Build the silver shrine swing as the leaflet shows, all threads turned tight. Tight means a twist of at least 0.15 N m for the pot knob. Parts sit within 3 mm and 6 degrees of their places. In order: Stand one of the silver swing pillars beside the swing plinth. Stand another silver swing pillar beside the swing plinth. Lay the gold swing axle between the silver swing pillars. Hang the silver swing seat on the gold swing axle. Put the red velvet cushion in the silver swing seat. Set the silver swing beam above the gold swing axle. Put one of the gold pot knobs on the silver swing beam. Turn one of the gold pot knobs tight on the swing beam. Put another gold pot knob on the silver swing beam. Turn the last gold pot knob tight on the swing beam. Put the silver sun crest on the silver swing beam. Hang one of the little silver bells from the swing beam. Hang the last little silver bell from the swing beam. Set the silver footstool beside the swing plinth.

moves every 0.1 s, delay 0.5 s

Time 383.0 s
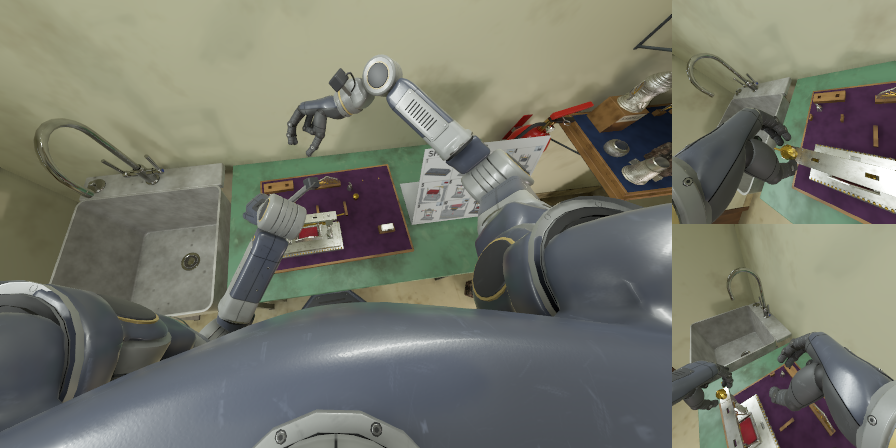C568 R479613349459577451424500565040t515519624i524574625m506575625r490540566l479539560e580596311 L459645311501600500580499440031t515477625i523430626m506431626r490460566l478461559e459630229 E491567

hold
L500499498
Lt500494500i500506500m500506500
L500500499500499500500
L499500499500498500500t500494500i500507500m500506500
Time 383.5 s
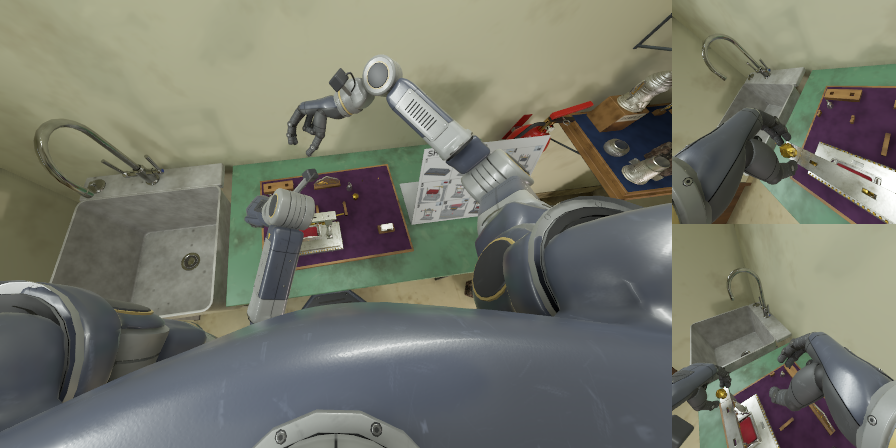C568 R479613349458577451424500565040t515519624i524574625m506575625r490540566l479539560e580596311 L458645311500600501587500450031t515477625i523430626m506431626r490460566l478461559e465629228 E491567

L499500499500497500500t500495500i500507500m500506500
L499500498500497500500t500500499i500507500m500506500
L500500498500498500500i500502499m500506499
L500500498500498500500t501492498i499504498m500502498
L500500499500498500500t502484497i499504498m500502498r500500498l500500498
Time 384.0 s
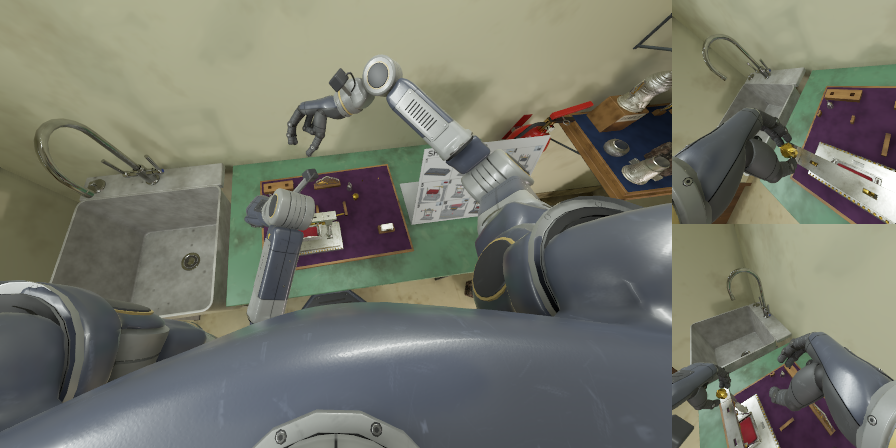C568 R479613349458577451424500565040t515519624i524574625m506575625r490540566l479539560e580596311 L458645311500600501587500451022t515472625i524435626m506436626r490460566l478461559e465629229 E491567

L500500499500502500500t502482496i499506498m500503498r500500497l501500497
L499500498500512500500m500505498e489502493
L499500498500520500500t501486496i499508497m500506497r500500497l501499497e478504489
L500499499500525500500r500500497e483501485
L499499500500527500500i498509497l500500498e502495477
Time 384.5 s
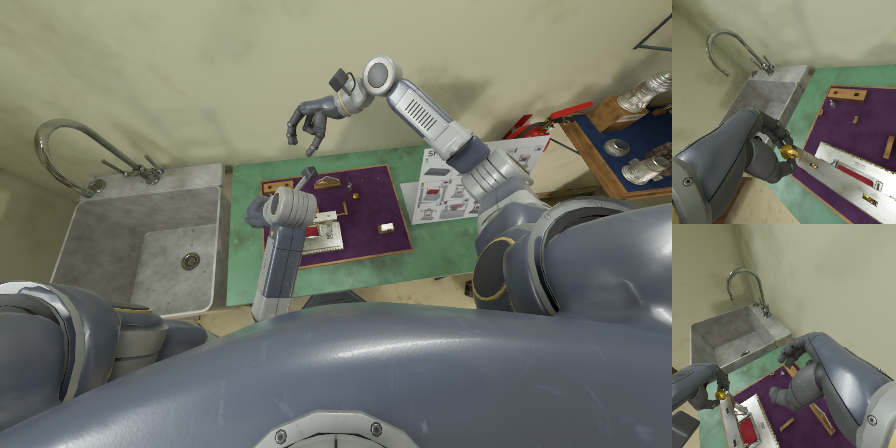C568 R479613349458577451424500565040t515519624i524574625m506575625r490540566l479539560e580596311 L458645311500600500589500455018t515473624i524439625m506440625r490460566l478461559e468628229 E491567

L500499499501530500500r500500497l500500498
L500499498501535500500t501485496m499507498l500500498
L500499498500540501500r500499497l500499498
L499499498500542501500l500499498
L499500499500543500500m500506497
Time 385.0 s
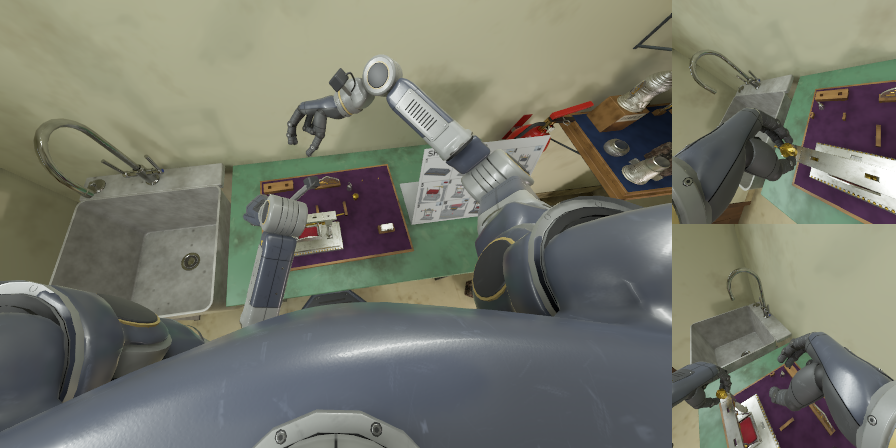C568 R479613349458577451424500565040t515519624i524574625m506575625r490540566l479539560e580596311 L459645311500600500571500429017t515470624i524438625m507439625r490460561l479460555e463628221 E491567

L499500499500543500500r499499499l500499499
L500499499500543500500
L501499499500543500500
L501499499500543500500t500485495r500499499
L500499498500543500500
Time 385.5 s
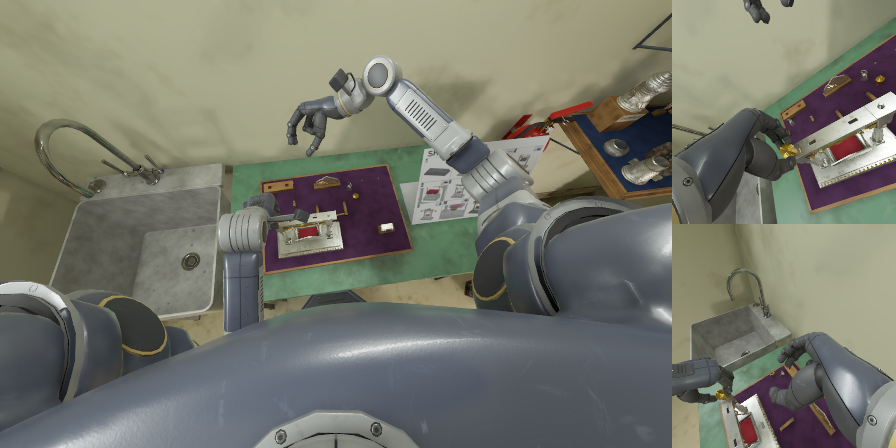C568 R479613349458577451424500565040t515519624i524574625m506575625r490540566l479539560e580596311 L459645311500600500506500400016t516470625i523438625m506439625r491459557l479459552e463626215 E491567

L500499498500543500500
L500499498500543500500
L501499498500543500500e464497536
L501499498500542500500
L500499498500542500500
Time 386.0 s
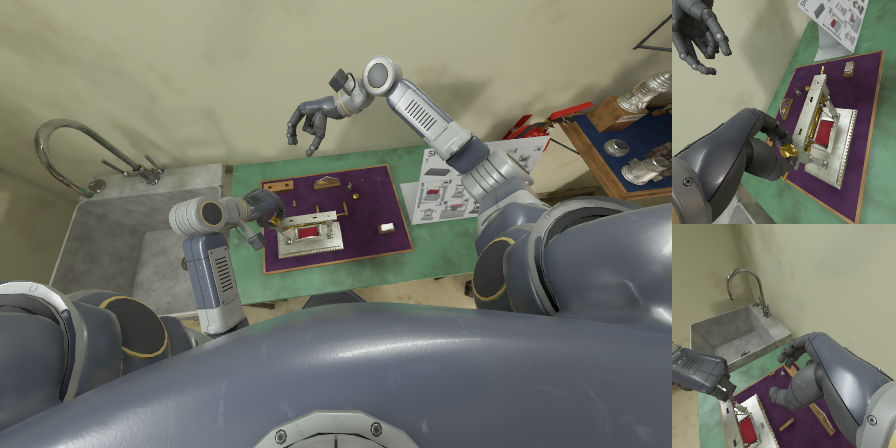C568 R479613349458577451424500565040t515519624i524574625m506575625r490540566l479539560e580596311 L459645311499600500431500427016t516470625i523438625m506439625r490458556l478458551e450631231 E491567

L501499499500543500500e462485536
L501499499500542500500e451477536
L499499498500541501500e452470537
L499499497500542500500e460465539
L500499498499542500500e470462541
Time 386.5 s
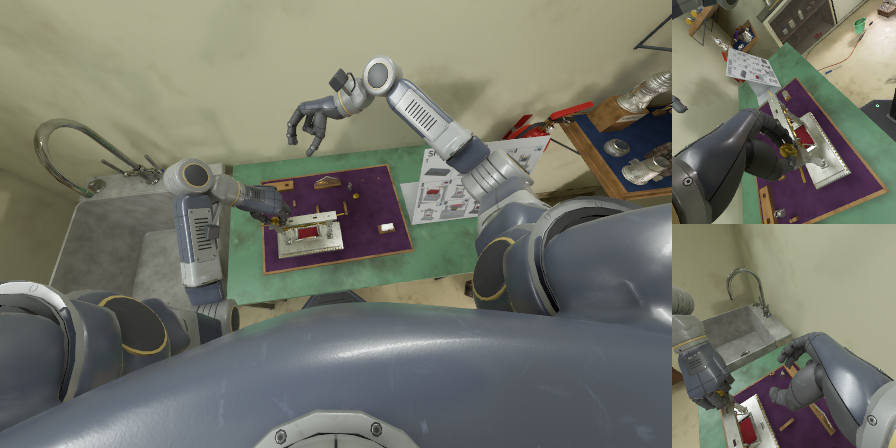C568 R479613349458577451424500565040t515519624i524574625m506575625r490540566l479539560e580596311 L459645311500600501400500501016t516470624i523438625m506439625r490458556l478458551e433629249 E491567

L500499499500542500500t499485496e479460542
L500499499500542500500e488460541
L501499499500539500500e495462537
L501499499500531500500e498466530
L500499498500520500500e499474521
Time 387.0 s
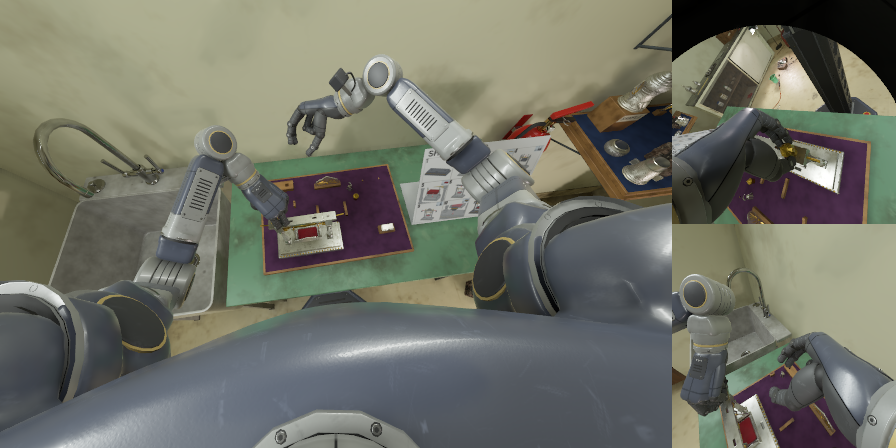C568 R479613349458577451424500565040t515519624i524574625m506575625r490540566l479539560e580596311 L459645310500600501433499574016t516470624i523438625m506439625r490458556l478458551e411612270 E491567

L499499498500509500500
hold
hold
hold
L501499499500501500500t500491498i500505499m500504499e500495503
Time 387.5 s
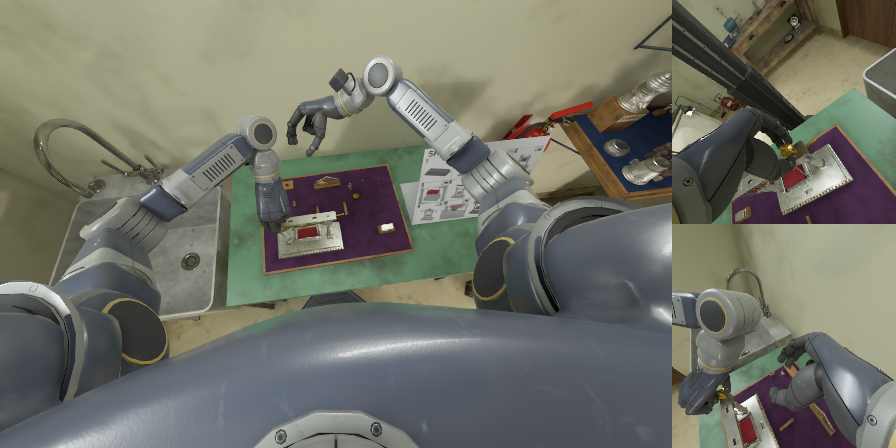C568 R479613348458577451424500565040t515519624i524574625m506575625r490540566l479539560e580596310 L459645310499600501495499600017t515470624i523438625m506439625r490458556l478458551e406593287 E491567

L501499499500502500500t500498500i500501500m500501500e500492505
L500499499500502500500t500501500i500499500m500499500e499491505
L500499499500502500500t500502500i499497500m500497500e499491505
L500499498500502500500t500503500i500496500m500496500e500492505
Lt500506500i500494500m500493500r500501501l500501501e499491505
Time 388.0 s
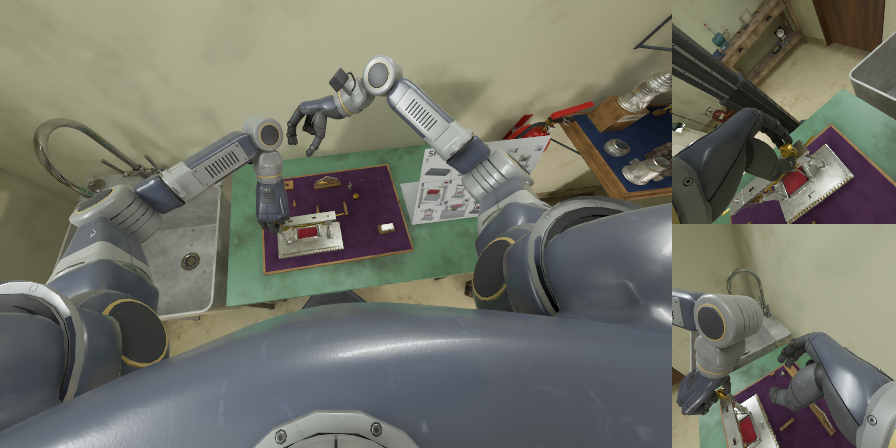C568 R479613348458577451424500565040t515519624i524574625m506575625r490540566l479539560e580596310 L459645310500600501500499600017t515470624i523438625m506439625r490458556l478458551e406592288 E491567

L500499499500493500500r500503503l500501504e494487503
L500500499500482500500t500502500r500502506l500501503e488484499
L500500499500470500500l501502506e481485491
L500499499500461499500m500499500r500500503l500500503e477496480
L500499499501458499500r500500502l500500503
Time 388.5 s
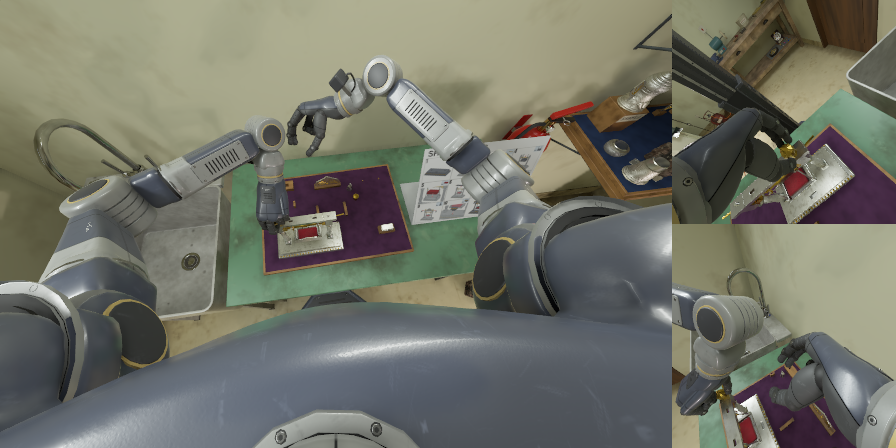C568 R479613348458577451424500565040t515519624i524574625m506575625r490540566l479539560e580596310 L459645310500600501504499600024t515474625i523435626m506435626r490458556l478458551e405587290 E491567

L500500498501458499500r500500502l500500502
L500500498500458499500r500500502l501501502
L500500499500458500500r500500502l501500501
L501499500500458500500r500500502l501500501
L501499499500458500500e488512459
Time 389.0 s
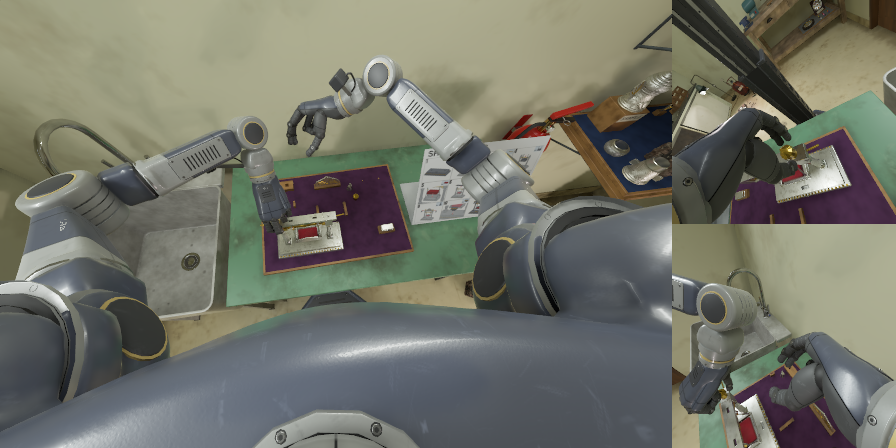C568 R479613348458577451424500565040t515519624i524574625m506575625r490540566l479539560e580596310 L459645310499600501455499589031t515477625i524431626m506430626r490460562l478460557e395584282 E491567

L501500499500458500500
L500500499501458499500
L500499499501458499500e498510461
L501499499500458500500
L501500498499458500500
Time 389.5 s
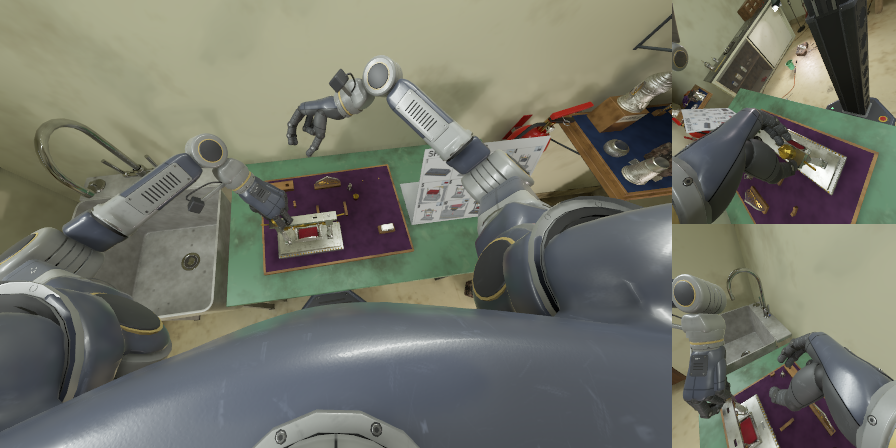C568 R479613349458577451424500565040t515519624i524574625m506575625r490540566l479539560e580596311 L459645311499600501404499528031t515477625i524431626m506430626r490460565l479461559e386593259 E491567

L501500499500458500500
L501500500500457500500
L500499500500457500500
L499499499500457500500
L499500500501457501500
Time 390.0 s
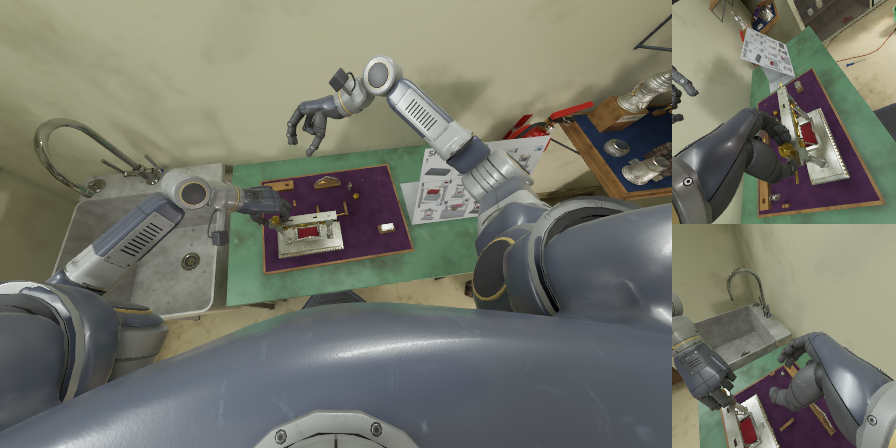C568 R479613349458577451424500565040t515519624i524574625m506575625r490540566l479539560e581596311 L459645311499600501413500450031t515477625i524431626m506430626r490460566l479461560e387599239 E491567

L499500500500457501500
L500500499500458500500e538524513
L500501499500458501500
L499501499499457501500
L499501498499457500500
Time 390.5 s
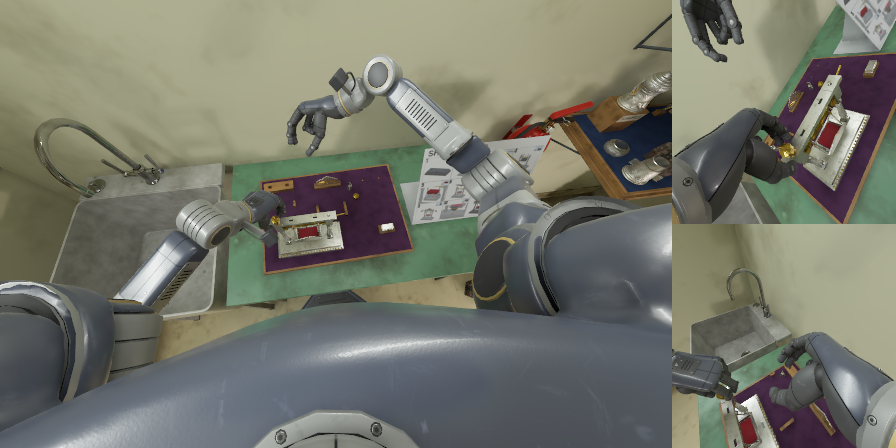C568 R479613349458577451424500565040t515519624i524574625m506575625r490540566l479539560e580596311 L459645311501600501477501403031t515477625i524431626m506430626r490460566l479461560e405617228 E491567

L500502496499459501500
L500502496498467501500
L501502496499477501500
L500501497499488501500
hold
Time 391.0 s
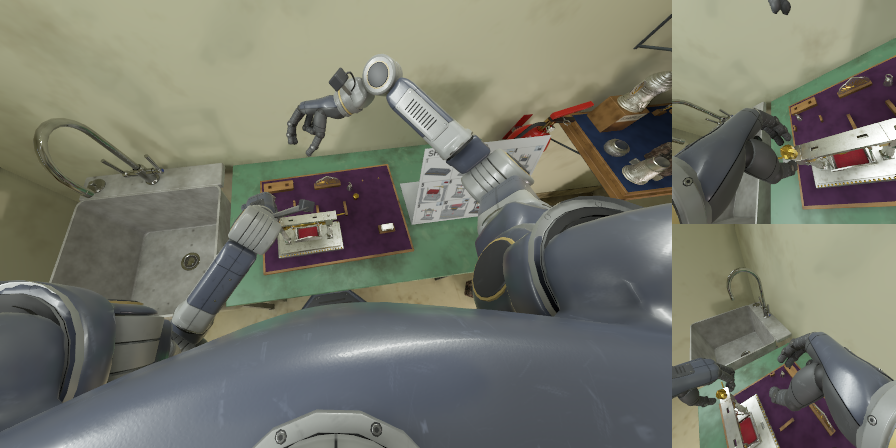C568 R479613349459577451424500565040t515519624i524574625m506575625r490540566l479539560e580596311 L459644312501600502556501417031t515477625i524431626m506430626r490460566l479461560e434630233 E491567

L498501499500499500500
hold
hold
hold
hold
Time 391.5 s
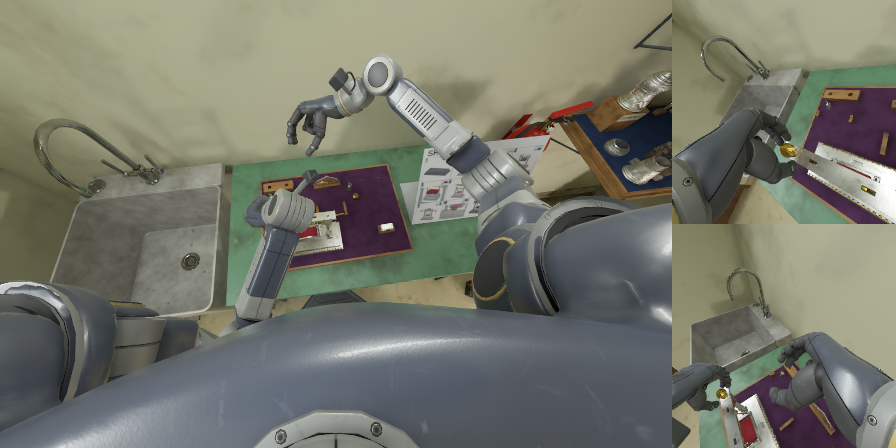C568 R479613349458577451424500565040t515519624i524574625m506575625r490540566l479539560e580596311 L458644311500600501587501450031t515477625i524431626m506430626r490460566l479461560e456631233 E491567

hold
hold
L499501498
hold
hold
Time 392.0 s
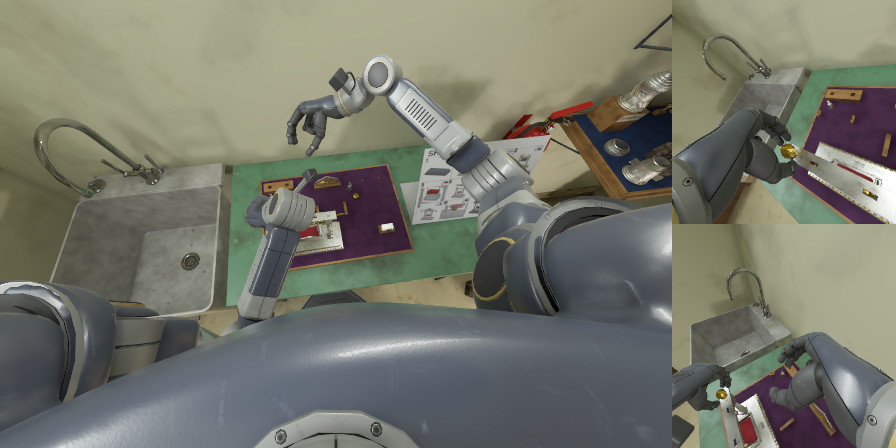C568 R479613349458577451424500565040t515519624i524574625m506575625r490540566l479539560e580596311 L458645311500600501587501451031t515477625i524431626m506430626r490460566l479461560e456631233 E491567

L500499499
Lt500493500i500506500m500506500
L500500499500499500500
L500500499500498500500t500493500i500507500e502499502
L499500498500498500500t500494500i500507500m500506500e503499502
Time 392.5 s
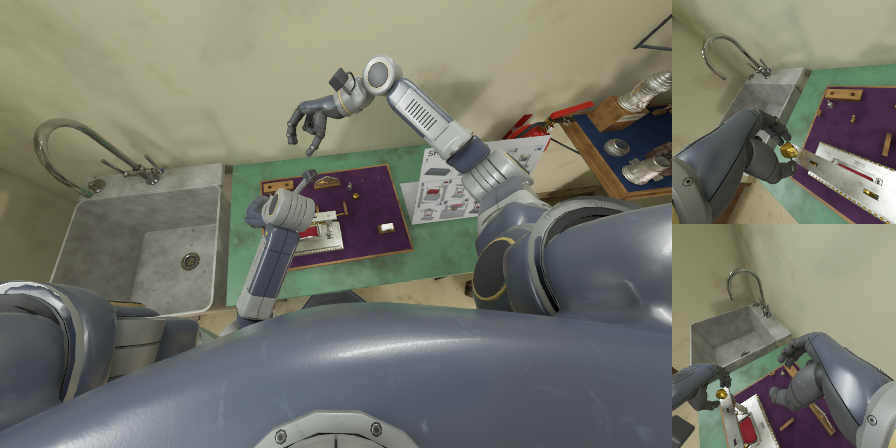C568 R479613349458577451424500565040t515519624i524574625m506575625r490540566l479539560e580596311 L458645311500600501587501450031t515477625i524431626m506430626r490460566l479461560e455631233 E491567

L499500498500498500500t500499499i500502499m500506499e505499500
L500499499500498500500i500501499m500506500
L500500499500497500500t501490497i499506498m500502498
Lt502478494i498511497m500506497r500499498l500500498
L500499498500503500500t503472491i498514496m499509495r500500497e498500498
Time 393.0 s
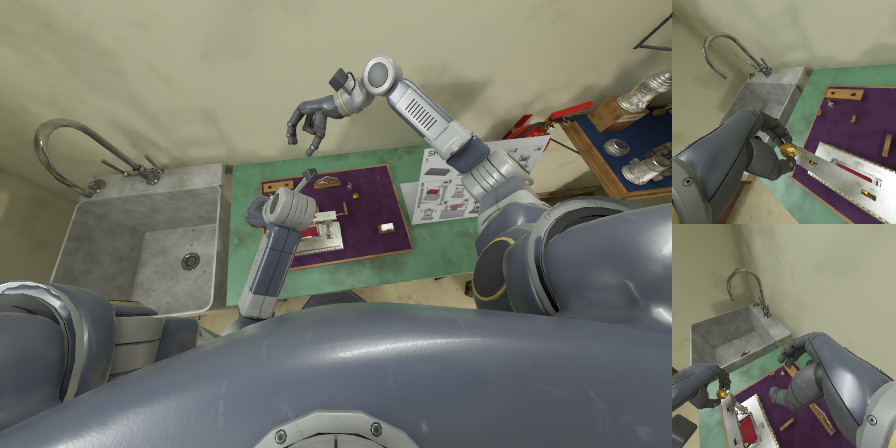C568 R479613349458577451424500565040t515519624i524574625m506575625r490540566l479539560e580596311 L458645311500600501588501452019t515471625i524437626m506436626r490460566l479461560e456631233 E491567

L499499498500512500500l501500497e480502498
L499500499500524500500t503476491r500500497
L499499500501534500500t503476491i497515495m500510495r500500497l501500498
L499499500500539500500t503473490i497516495m500512495l500500498e415487509
L499499499500542500500t504470488i496518494m500513494r500500497l500500498e424478503
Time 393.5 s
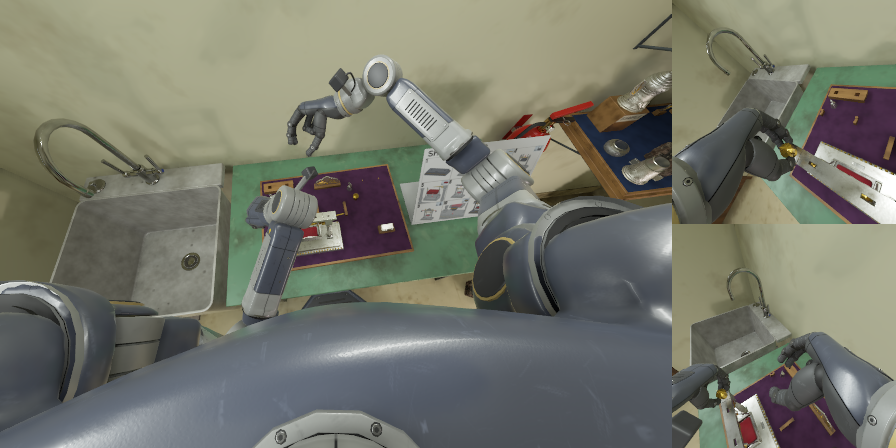C568 R479613349458577451424500565040t515519624i524574625m506575625r490540566l479539560e580596311 L458645311500600500589500454016t514469625i524438626m506439625r490460564l479461558e457631232 E491567

L500499498500543500500t504468486i496519493m499514493l500500498
L501500497499543500500r500499497l500499498
L501500498499543500500l500499498
L501500498500543500500l500499498e456463496
L501500498500543499500r499499498e461462502
